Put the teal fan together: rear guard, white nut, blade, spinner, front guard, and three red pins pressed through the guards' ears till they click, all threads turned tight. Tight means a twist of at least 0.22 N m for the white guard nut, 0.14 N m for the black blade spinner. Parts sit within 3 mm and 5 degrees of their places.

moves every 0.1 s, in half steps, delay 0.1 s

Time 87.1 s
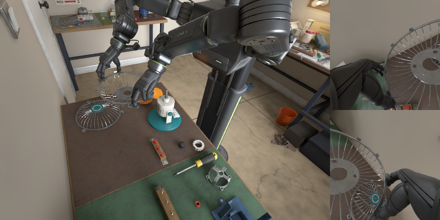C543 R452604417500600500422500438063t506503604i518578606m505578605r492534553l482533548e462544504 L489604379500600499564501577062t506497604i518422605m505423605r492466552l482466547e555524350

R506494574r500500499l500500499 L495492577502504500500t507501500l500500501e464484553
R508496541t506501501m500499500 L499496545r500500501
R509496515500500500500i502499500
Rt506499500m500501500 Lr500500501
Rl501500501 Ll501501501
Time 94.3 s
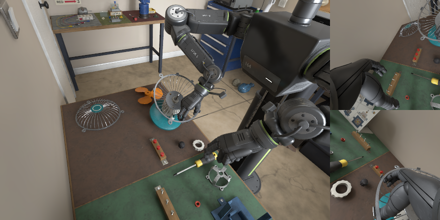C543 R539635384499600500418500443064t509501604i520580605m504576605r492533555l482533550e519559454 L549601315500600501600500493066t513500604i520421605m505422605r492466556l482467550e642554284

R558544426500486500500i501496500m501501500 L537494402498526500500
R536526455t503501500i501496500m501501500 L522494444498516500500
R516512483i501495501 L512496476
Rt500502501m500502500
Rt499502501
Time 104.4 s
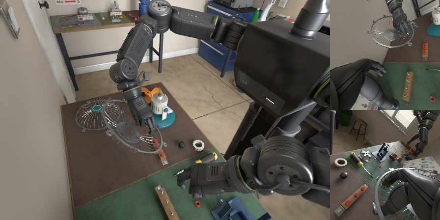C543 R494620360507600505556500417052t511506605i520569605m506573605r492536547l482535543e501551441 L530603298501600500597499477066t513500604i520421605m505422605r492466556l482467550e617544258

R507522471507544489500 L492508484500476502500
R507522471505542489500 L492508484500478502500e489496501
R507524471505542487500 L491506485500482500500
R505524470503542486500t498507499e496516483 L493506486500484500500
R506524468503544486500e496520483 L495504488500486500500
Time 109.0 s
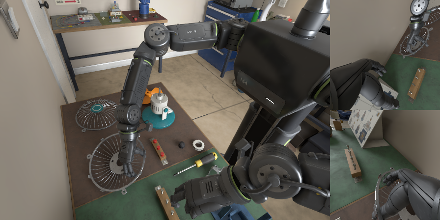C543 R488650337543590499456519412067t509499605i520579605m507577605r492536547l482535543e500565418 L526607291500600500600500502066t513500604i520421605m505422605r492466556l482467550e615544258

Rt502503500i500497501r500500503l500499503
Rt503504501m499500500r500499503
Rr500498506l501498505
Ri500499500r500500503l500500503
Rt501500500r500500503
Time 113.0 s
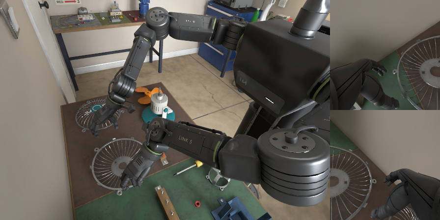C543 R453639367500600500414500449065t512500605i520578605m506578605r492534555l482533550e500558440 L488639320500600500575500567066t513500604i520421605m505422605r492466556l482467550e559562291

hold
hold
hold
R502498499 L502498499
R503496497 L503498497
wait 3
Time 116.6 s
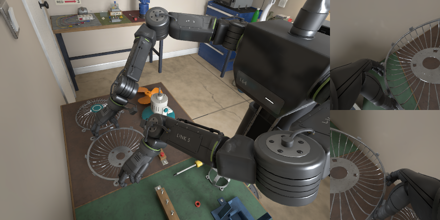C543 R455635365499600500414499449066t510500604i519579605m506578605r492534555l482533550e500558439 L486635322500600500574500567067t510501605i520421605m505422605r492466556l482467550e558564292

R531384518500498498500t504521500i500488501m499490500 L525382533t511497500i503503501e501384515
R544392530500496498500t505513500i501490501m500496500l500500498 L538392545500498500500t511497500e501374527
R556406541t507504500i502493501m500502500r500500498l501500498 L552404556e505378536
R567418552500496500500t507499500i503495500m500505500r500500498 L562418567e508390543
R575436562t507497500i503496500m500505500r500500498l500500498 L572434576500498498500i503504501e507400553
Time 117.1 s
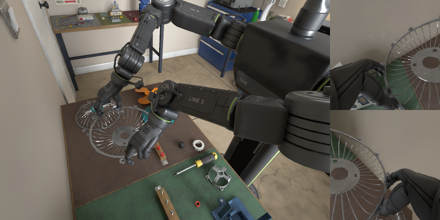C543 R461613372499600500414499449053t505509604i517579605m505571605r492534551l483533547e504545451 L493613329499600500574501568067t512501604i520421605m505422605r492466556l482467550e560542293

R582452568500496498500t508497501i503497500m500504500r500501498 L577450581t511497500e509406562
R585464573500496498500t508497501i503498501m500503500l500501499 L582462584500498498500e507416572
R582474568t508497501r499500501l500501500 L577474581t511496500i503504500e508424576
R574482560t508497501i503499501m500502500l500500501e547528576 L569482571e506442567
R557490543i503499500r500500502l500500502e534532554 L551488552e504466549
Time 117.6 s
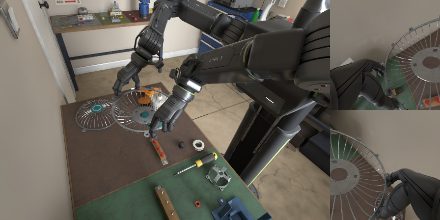C543 R477604388499600500415499447060t505505604i517578606m505576605r492535550l482534545e514544471 L510604345500600499573501568067t513501604i520422606m505422605r492466556l482467550e562522305

R536494521r500500502 L530494530
Rt508498500r500500502l500500502 L511496513t510496501
L501498504502498500500
Rr500500501
R509498496500498500500
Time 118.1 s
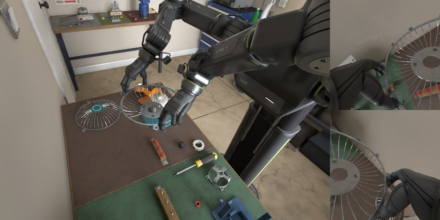C543 R481603392500600500415500447063t505503604i517579605m505577605r491534553l482534548e519548478 L515603350500600500573500569067t513501604i521422605m505422605r492466556l482467550e563517311

Rr500500501 L500496506500500500500t510495501
hold
Rl501499501
Rm500501500 Lt510495500i502503500
B496493500
Li501503501 B488482500
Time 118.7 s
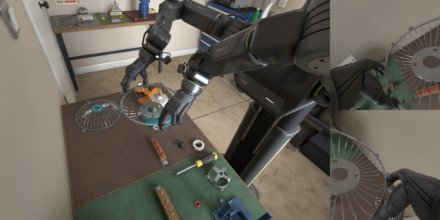C543 R482603392499600500415500447063t506502604i517580605m505577605r492534554l482533549e519548478 L515603350500600500573500569066t513500605i521421605m505422605r492466556l482467550e563517311

Lt509495500i501503501 B479469501
B473460501
B469453501
B467451500
R504500493 B468452500
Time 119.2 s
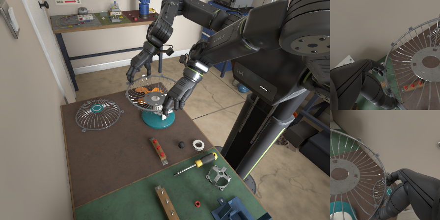C543 R484603412499600500415499447064t506502604i517580605m505578605r492534554l482533549e522549498 L518603370500600500573500569066t513499604i520421605m505422605r492466556l482467550e565517331

B472458501
Lt510496501 B478467501
Li501504500 B485478500
hold
Li502504500
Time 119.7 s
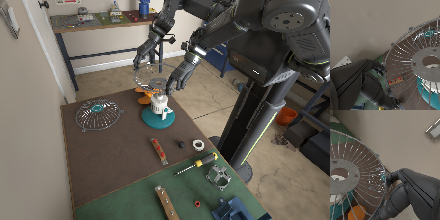C543 R487603436500600500415499447064t506502604i517580605m505578605r492534554l482533549e524548521 L521603394500600499572500569066t513500605i520421605m505422605r492466556l482467550e569517354

hold
hold
hold
hold
hold
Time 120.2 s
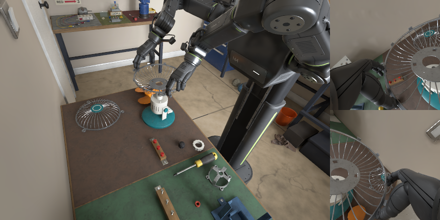C543 R487603435500600500415500447064t506502604i517580605m505578605r492534554l482533549e524548521 L520603393500600500572500569066t513500605i520422605m505422605r492466556l482467550e568517355

hold
Li502504501
hold
hold
Lt510496500
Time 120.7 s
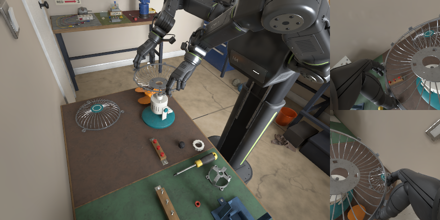C543 R487603435500600500415500447064t506502604i517580605m505578605r492534554l482533549e524548521 L520603393500600500572500569066t513500605i520421605m505422605r492466556l482467550e569517355

hold
R510508494 L501508502
R512528495 L504528501
R514550495498500500500 L504546501500502502500e474544496
R513562497 L501558502e466564487
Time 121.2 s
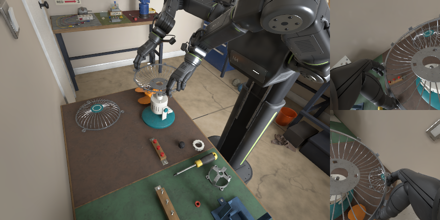C543 R488605436500600500415500447064t506502604i517580605m505578605r492534554l482533549e524549521 L521605394500600500572500569066t513500604i520422605m505422605r492466556l482467550e568518355

R511564497 L499560504e466568487
R510558494 L499556504e471562493
R510548494 L500546502t509495500e478552497
R510534494 L501534504e484540498
R510526494 L501526504e488530499
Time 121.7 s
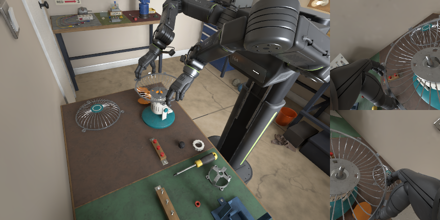C543 R488618436500600499415499447064t506502604i517580605m505578605r492534554l482533549e523553520 L521617394500600499573501568066t513500604i520422605m505422605r492466556l482467550e562530353

R508520494e493516494 L499520504e490526500
R508520494 L499520504e490528498
R507520496 L499518504t510496501
R507516496 L499516504
L499508504i502504500
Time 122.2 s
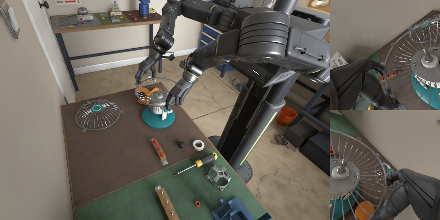C543 R488623436500600499415499447064t506502604i517580605m505578605r492534554l482533549e522556520 L521622394500600499573501568066t513500604i520421605m505422605r492466556l482467550e560536352

hold
hold
Li502503500
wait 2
R508500494 L501498504500498500500
R506500493500496500500 L501498502
R500500498 L505498497i502503501e501492504
R497498505 L510498492e503486505
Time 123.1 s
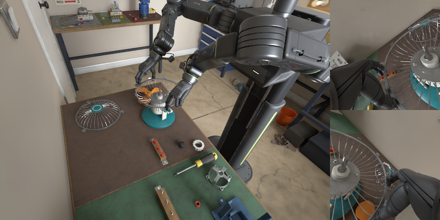C543 R488624436500600499415499447064t506502604i517580605m505578605r492534554l482533549e522556519 L521624394500600499573501569066t513500605i520421605m505422605r492466556l482467550e560537352

R493498511 L514498487e505480503
R492494515t504504501i502496500m500497500 L515494483e508476502
R493470513t502509501i501494501m500495500r500500499l500501499 L512476486t503498500i499500500e513468499
R499440506t501509501m500495500r500500498l500500498 L509452490500498500500t499500500i498498500e522448503
R513408491t500497500i500501500m500501500r500500501l500500501 L509424488t493503500e536426503
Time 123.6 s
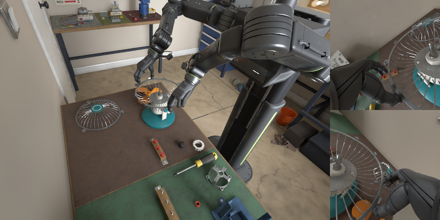C543 R486622438500600499416499446055t512507605i520575606m505575605r492534553l482533548e523556521 L523622391500600499573501569061t521496605i521424606m505422605r492466556l482467550e561532352

R530394472 L514408479t492503500i499498500e548420487
R557416444 L526412453500502500500e562430458
R556452442r500500501 L525442450500504500500
R539484458502498500500 L517474463t499501500
hold
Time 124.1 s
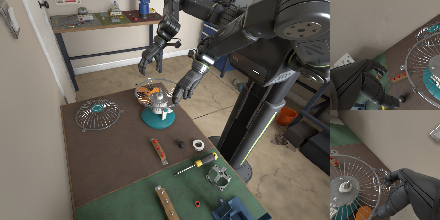C543 R494605430499600499416499446061t512502605i520577605m505576605r492534555l482533550e522549519 L527606384499600500573501568065t513499605i520422606m505422605r492466556l482467550e571518347

hold
hold
L504498501
hold
hold
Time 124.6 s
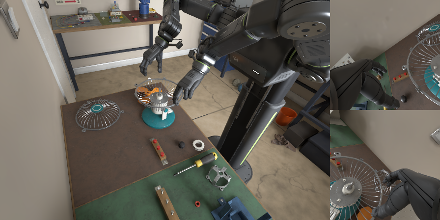C543 R494605429500600499416499445062t512502605i520577605m505576605r492534555l482533550e521549517 L527606384500600499573501568066t513500605i520422606m505422605r492466556l482467550e573517346

R522498479500498500500 L515498471500506500500
R542498455500496500500 L527496441500512500500
R563498421500492500500 L543492401500522500500e581490405
R574498395500490500500 L554492373502532500500e615500378
R587500382500488500500 L548490355502540500500e644540350
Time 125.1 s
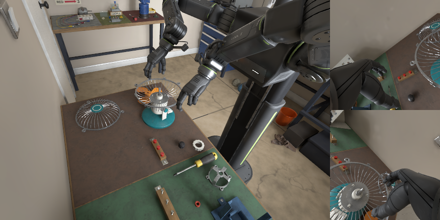C543 R501605421500600499418499443062t512502605i520577605m505576605r492534555l482533550e517547511 L531605373500600499579501562066t513500605i520422606m505422605r492466556l482467550e579516337

R597500382500486500500 L540490349500544500500e673584335
R608500389500484500500e470458348 L544490346500546500500e701624348
R614500397500484500500e485448344 L561492346498548500500e723648380
R617498403500484500500e505436338 L581490355498550501500e733658426
R616500405500484500500e511464346 L594492363498550501500e720652470
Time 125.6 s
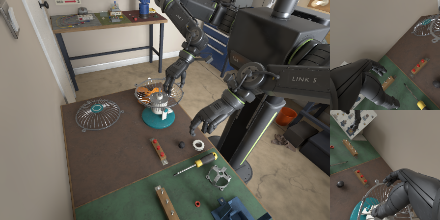C543 R522606396499600500424500435062t512502605i520577605m505576605r492534555l482533550e508539480 L541603341500600501595499532066t513500605i520422606m505422605r492466556l482467550e617534306

R610500404500482500500 L592490364498550501500e686624507
R605506400499482498500 L580492361498546500500
R593532408499484498500 L567490362498544500500
R580564419499486498500 L558490368498538500500
R553600445498488500500e519570406 L550492389498530500500
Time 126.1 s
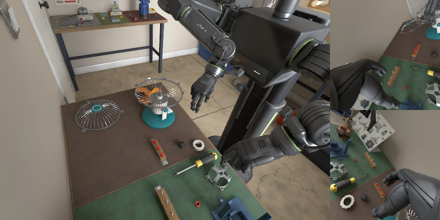C543 R545609375500600501433500426062t512502605i520577605m505576605r492534555l482533550e512536448 L559601311500600501600500498066t513500605i520422606m505422605r492466556l482467550e655559305

R530624470498488500500e510586436 L540492413498522500500
R510636492e504592460 L525494449
R501634502e503592472 L512494478498506500500
R499616506
R500590506
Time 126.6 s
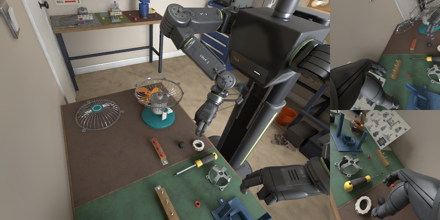C543 R551635369500600500438500422062t512502605i520577605m505576605r492534555l482533550e515553433 L565600296500600501599500485066t513500605i520422606m505422605r492466556l482467550e660562307

R501556504
R501526504
hold
hold
hold
hold
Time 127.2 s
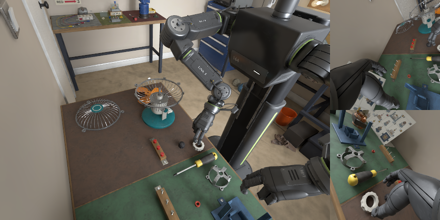C543 R551644370500600500438500422062t512502605i520577605m505576605r492534555l482533550e516562432 L565600296500600500599500485066t513500605i520422606m505422605r492466556l482467550e660562307

hold
hold
R499500506 L499498506
L498498508
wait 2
R500498502
hold
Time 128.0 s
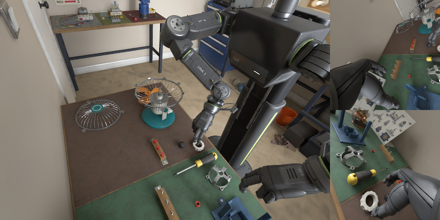C543 R550644370500600500438500422062t512502605i520577605m505576605r492534555l482533550e516562432 L565600297500600500599500485066t513500605i520422606m505422605r492466556l482467550e660562307

hold
R501524504
R501550504
R501568504e504574507
R501570504e504584516
R501556504e503576519
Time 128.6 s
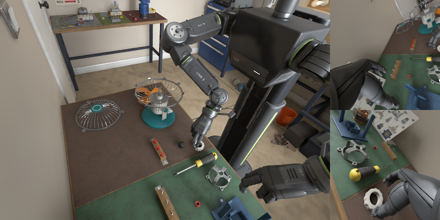C543 R550652370500600500438500422062t512502605i520577605m505576605r492534555l482533550e516568432 L565600297500600500599500485066t513500605i520422606m505422605r492466556l482467550e660562307

R501542504t501501500i500498500m500497500e504556516
R500522502500500502500t501507500i500492500m500492500e504534509
Rt500510500i500488500m500489500e504514501
Rt500510500i500494500m500495500
Rt500503500i500495500m500495500
